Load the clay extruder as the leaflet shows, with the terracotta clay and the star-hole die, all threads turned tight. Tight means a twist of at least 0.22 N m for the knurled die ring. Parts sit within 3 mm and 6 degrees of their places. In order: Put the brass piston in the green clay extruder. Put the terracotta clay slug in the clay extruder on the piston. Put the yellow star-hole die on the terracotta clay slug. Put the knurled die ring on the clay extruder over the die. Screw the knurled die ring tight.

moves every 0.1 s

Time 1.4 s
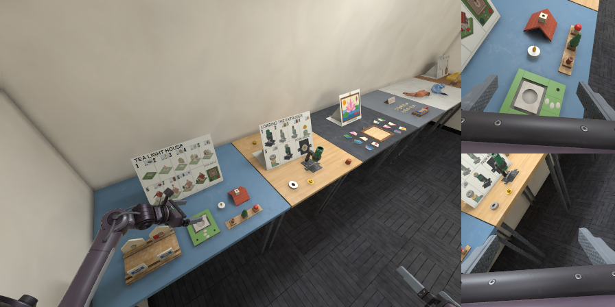C542 R630643274518554582585534460110e559612172 L458667342558566548570490429110e413622234 E509541

R500499499 L500499499500500500460
L502497500499500501460
L506494503497500501460
L511485508494498503500
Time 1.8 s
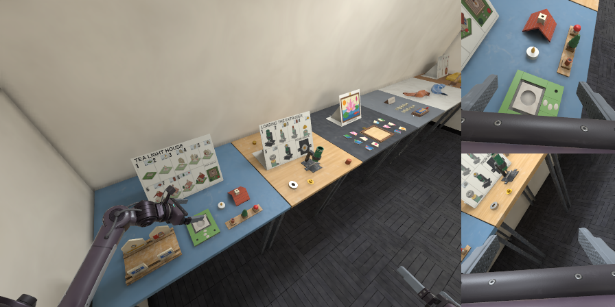C542 R630643274518554582585534460110e559612172 L460665343557568546571488430110e413622236 E509541

L514474512490497505500
L513465515488495507460e494492547
L510461516489493508464e484482555
R499500499 L507461516490490508500e481474557
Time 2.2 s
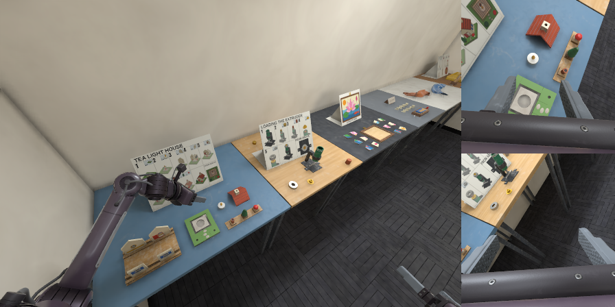C542 R630643274518554582585534460110e559612172 L465649350545581538578486439054e410618255 E509541

L504463514491488509500e486469556
L504466513494487509500e486462553
L505469511496486508500e481451550
L504472508498485507500e482446544
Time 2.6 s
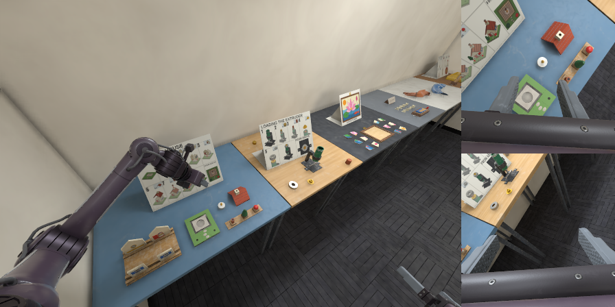C542 R630643274518554582585534460110e559612172 L468637355528588538589492455053e402601278 E509541

L504474506500484506500e488445538
L504474504502485504500e493450530
L504473502504486502500e498454524
L504477500504489501500e499463517
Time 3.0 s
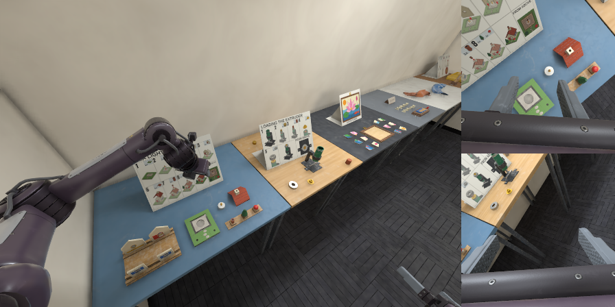C542 R630643274518554582585534460110e559612172 L469625358512588546597499477053e398578291 E509541

L503484500503493500500e500477510
L501491500502497500500e501488505
L500496499501499500500
hold
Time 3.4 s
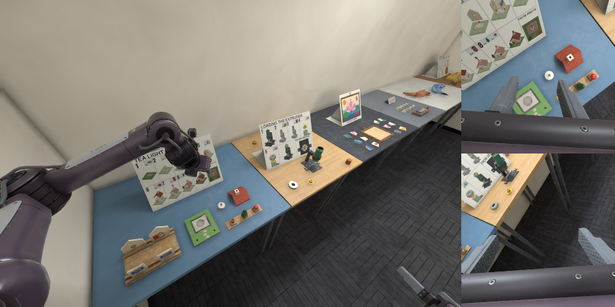C542 R630644274518554582585534460110e559612172 L470621358508587549599500484053e398571294 E509541

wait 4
L500499498
hold
hold
hold
B501499500
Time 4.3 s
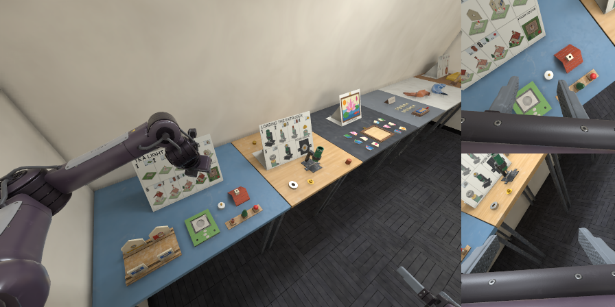C542 R630644274518554582585534460110e559612172 L470621358508587549599500484053e399572294 E509541

B504496500
B508492501
B512488502
L502500500 B516484502
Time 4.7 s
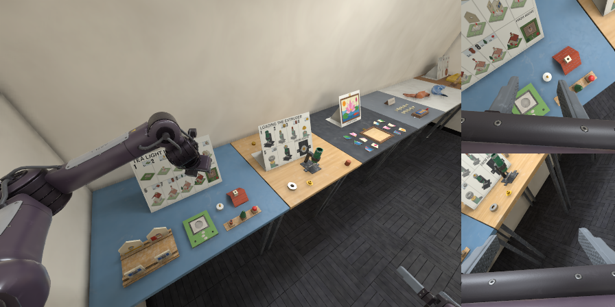C542 R630643274518554582585534460110e561612173 L470621358508586550599500484053e401572296 E509541

B520480502
B523477503
B526473503
B530470504
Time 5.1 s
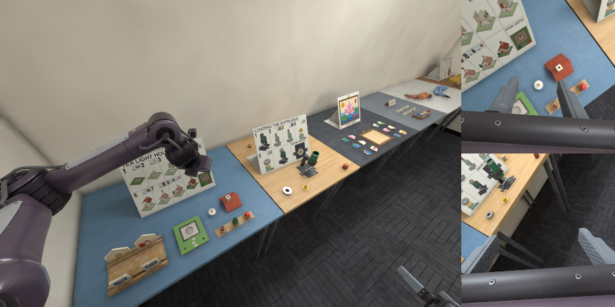C542 R630643274518554582585534460110e559612172 L470621358508587549599500484053e399572295 E509541

B533467504
B536464504
B539461504
B541459505
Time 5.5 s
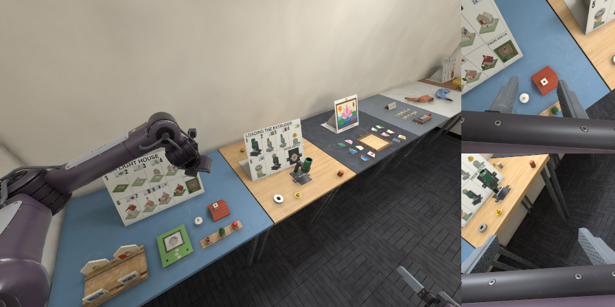C542 R630643274518554582585534460110e562612174 L470621358508587549599500484053e402572296 E509541

B543457505
B545455506
B547453506
B549452506
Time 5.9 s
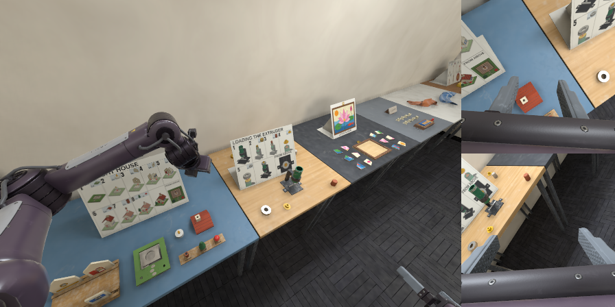C542 R630643274518554582585534460110e559612172 L470621358508587549599500484053e399572295 E509541

B550451506
B550450506
B550449506
B551449506
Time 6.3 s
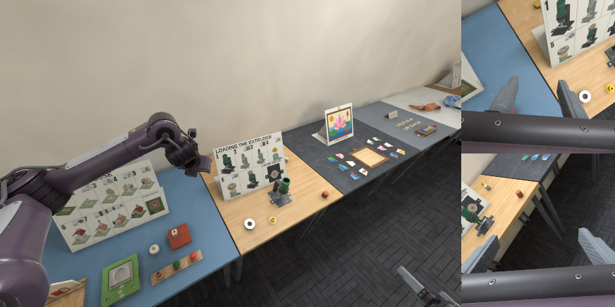C542 R630644274518554582585534460110e559612172 L470621358508587549599500484053e399572294 E509541

B551449506
B551450506
B550450506
B548451506
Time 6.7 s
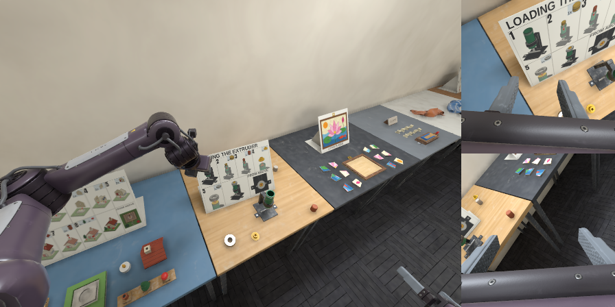C542 R630644274518554582585534460110e562612174 L470621358508587549599500484053e401572296 E509541

B547453506
B546455505
B544456505
B541458505
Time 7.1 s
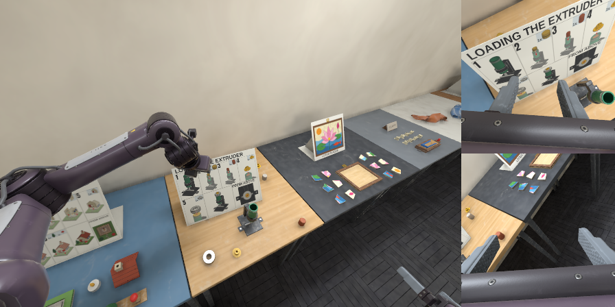C542 R630644274518554582585534460110e561612174 L470621358508587549599500484053e401571296 E509541

B539461505
B537464504
B534466504
B530469504
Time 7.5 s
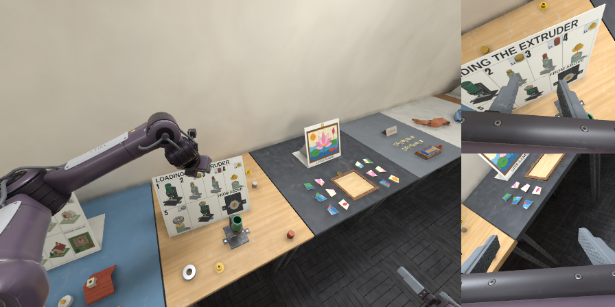C542 R630644274518554582585534460110e560612173 L470621358508587549599500484053e400571295 E509541

B527473503
B524476503
B520480503
B517483502
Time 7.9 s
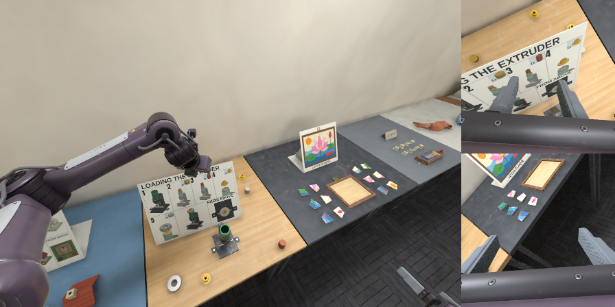C542 R630644273518554582585534460110e558612171 L470621357508587549599500484053e398571294 E509541

B513487501
B509491501
B505495501
R498498498 B503498501
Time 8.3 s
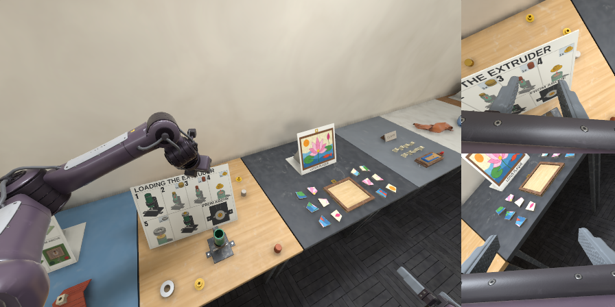C542 R630644273517554582585534460110e558612171 L469621357508587549599500484053e398571294 E509541

B509498502
B520496504
B531493506
B540491507
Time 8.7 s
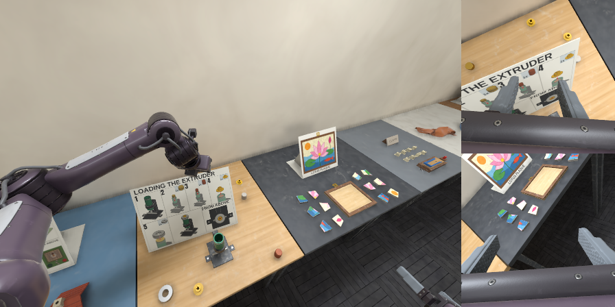C542 R631643275518553583585534460110e560612174 L470620359508586550599500484053e400572297 E509541

B545489508
B545489509
B542491509
B535493507
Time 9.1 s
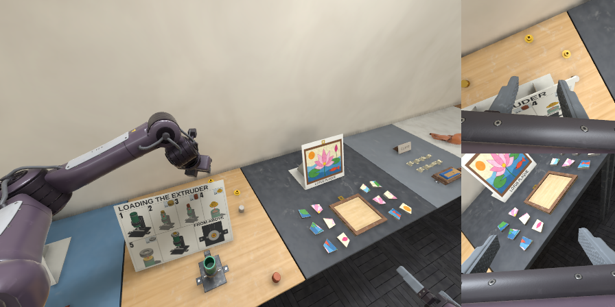C542 R630644274517554582585534460110e559612173 L470621358508587549599500484053e398571295 E509541

B525494505
B513496503
hold
hold
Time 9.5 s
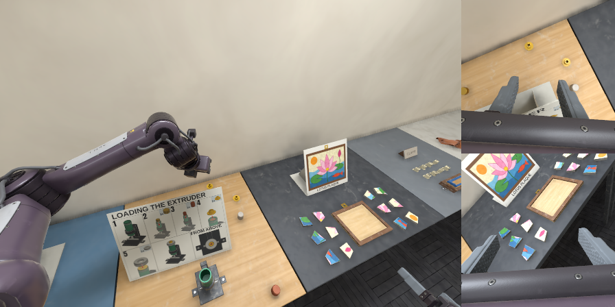C542 R630643272518554582585534460110e558611169 L470621356508587549599500484053e398571292 E509541

hold
hold
hold
hold
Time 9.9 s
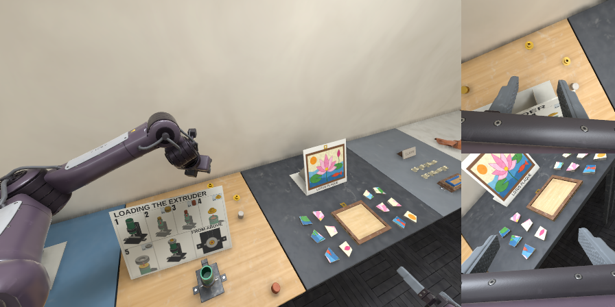C542 R630643274518554582585534460110e559612172 L470621358508587549599500484053e399572295 E509541

hold
hold
hold
hold
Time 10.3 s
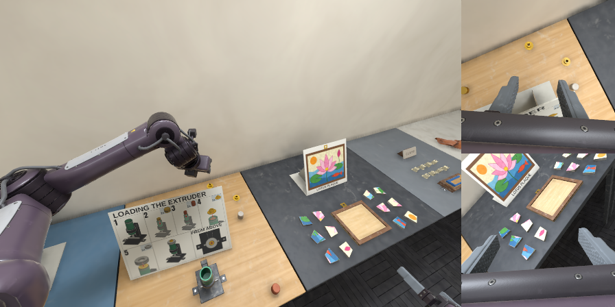C542 R630643274518554582585534460110e559612172 L470621358508587549599500484053e398571294 E509541

E505507
E520528
E539555
E551574
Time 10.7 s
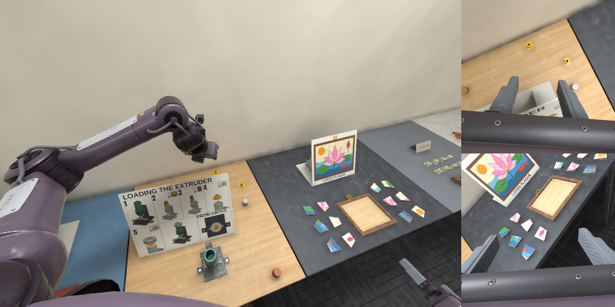C548 R633641265524554581582534454110e555609169 L480618361512587549597500477053e404569302 E513547

E549571
E533548
hold
hold
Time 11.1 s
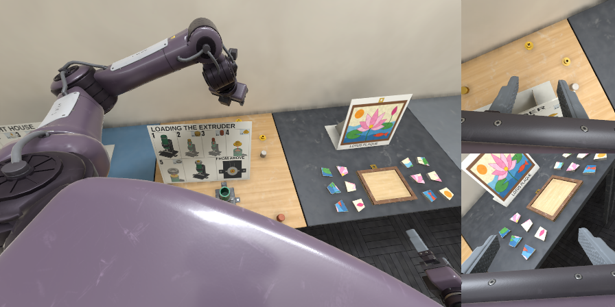C562 R638635246537554576573534441110e545603164 L503612366520587546592500461053e418563322 E523561

hold
hold
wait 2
E499498
E490483
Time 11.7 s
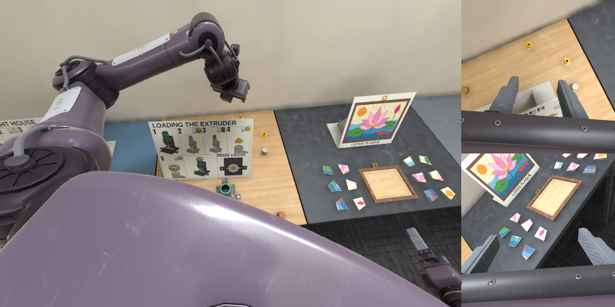C562 R638635246537554576573534440110e544603164 L503612366520587546592500460053e418563322 E523562

E477458
E465438
E464437
E475456
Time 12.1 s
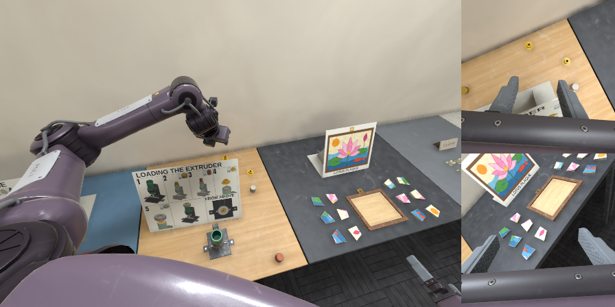C548 R635641261526554580580534451110e553609167 L485618362514587548596500473053e407569306 E516548

hold
hold
hold
hold
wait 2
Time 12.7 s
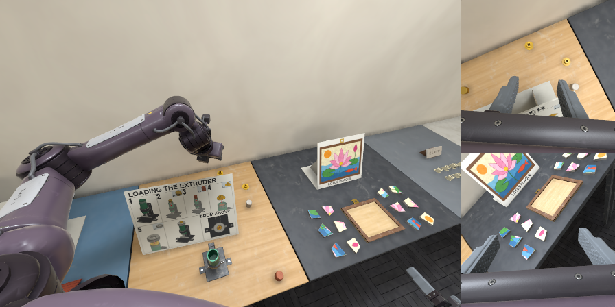C546 R634642264524554581581534453110e554610168 L481619360512587549597500476053e405570303 E514545

R493503500498499500460 L494504501499500500500e495497498
R484507502496497500460 L487510503498499500500e491491496
R472513504493495501460 L476517507496498501500e486487494
R462518505489492501500 L467523511495497501500e485492491
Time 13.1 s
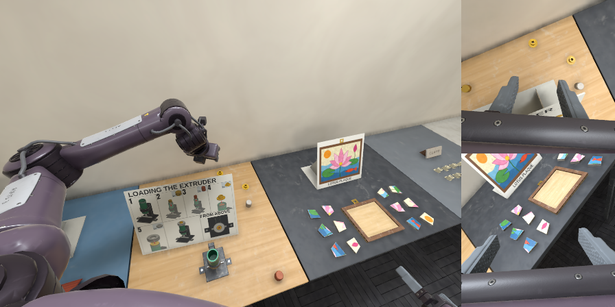C546 R627646265520559578583531454110e552609167 L475624362511588546597500477053e401566301 E514545

R457520506488490500500 L462527513493496501500
R457519507488489500500 L461529513492496501500
R457519507488488500460 L462529513493497501500
R458520506489487500462e505502501 L463530511494497501500
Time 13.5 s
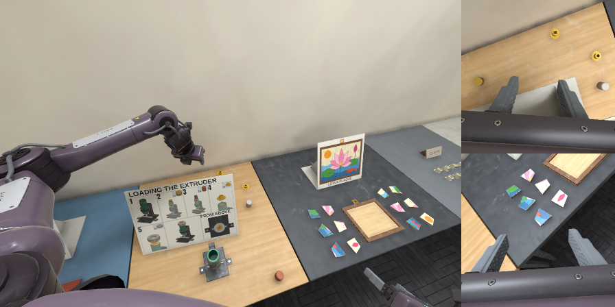C546 R611653268510571569589524462083e553608165 L461635368507593537598499482053e397567298 E514545

R458520506490487500500e504504503 L462529508494497501500
R457519506490487499500e505503504 L461529504495497501500
R456519505490486498500e504503505 L461529502496497501500
R456519505491486498500e502505506 L460530500496497501500
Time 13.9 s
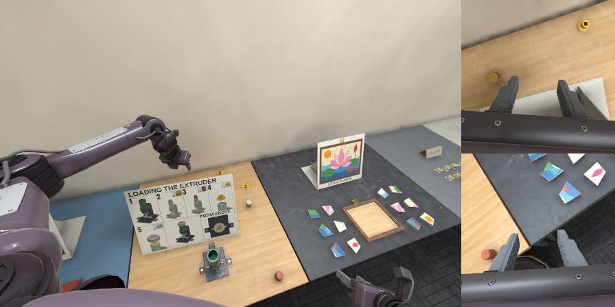C546 R589664271497583556596517480052e554609166 L441651372504596528599500487053e394569295 E514545

R456519505492487498500e500505506 L461530499496498500500
R456520504493487498500e499505505 L462531497496498500500
R455521503493487497500e498503504 L463532495496498501500
R455520503494487497500e510500501 L465532494497498501500
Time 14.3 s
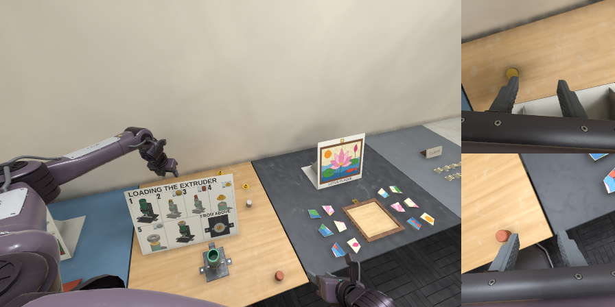C546 R569673274490589544599512498052e553610168 L424665371503598522600499491053e393572292 E514545

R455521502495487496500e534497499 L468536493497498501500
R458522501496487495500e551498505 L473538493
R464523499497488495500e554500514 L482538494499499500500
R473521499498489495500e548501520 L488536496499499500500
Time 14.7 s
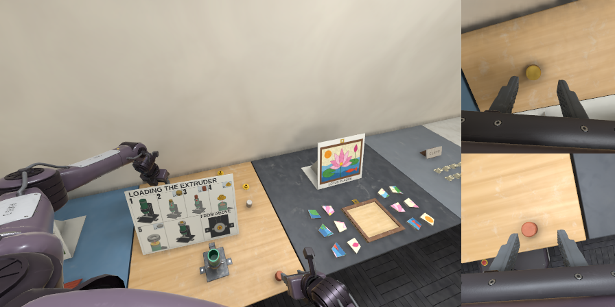C546 R550682275489593536598505517052e572609170 L412682369502598518600499493053e396577293 E514545

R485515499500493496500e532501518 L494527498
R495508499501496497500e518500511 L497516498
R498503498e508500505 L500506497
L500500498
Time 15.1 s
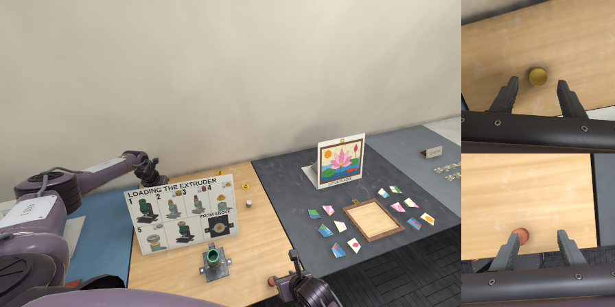C546 R546687274491593535597500525052e582609175 L410691368502598517600499493053e399581293 E514545

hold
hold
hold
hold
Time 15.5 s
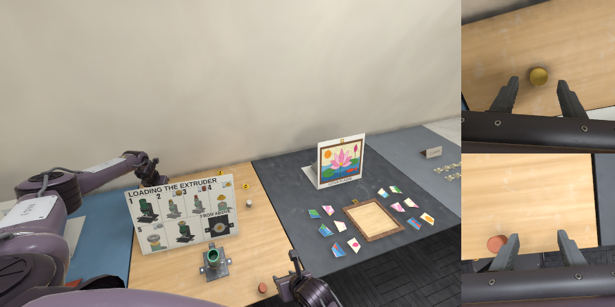C546 R546687275491593535597500525052e582609175 L410691368502598518600499493053e400581294 E514545

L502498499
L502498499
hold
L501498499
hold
